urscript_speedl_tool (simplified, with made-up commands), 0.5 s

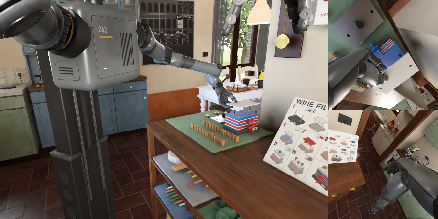R 173 -22 401, 0 100 0, 90 0 -43, 96, tips 17 -13 122, 29 106 123, 6 107 125, -18 107 121. L 394 335 1164, 45 14 -88, -1 -99 -16, 0, tips 17 -39 123, 24 -53 124, 6 -53 124, -13 -52 120. Base. Camera 499, -1 30 95, 100 3 0

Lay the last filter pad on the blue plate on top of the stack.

right: speedl(in_tool([0.000, 0.000, 0.000, 0.00, 0.00, 0.00]), a=5)
right: rq_move(0)
right: set_thumb([0.000, 0.000, 0.000])
right: set_index([0.000, 0.000, 0.000])
right: set_middle([0.000, 0.000, 0.000])
right: set_ring([0.000, 0.000, 0.000])
left: speedl(in_tool([-0.002, -0.023, 0.002, 0.03, 0.02, -0.01]), a=5)
left: rq_move(255)
left: set_thumb([0.000, 0.000, 0.000])
left: set_index([0.000, 0.000, 0.000])
left: set_middle([0.000, 0.000, 0.000])
left: set_ring([0.000, 0.000, 0.000])
set_base([0.000, 0.000, 0.000])
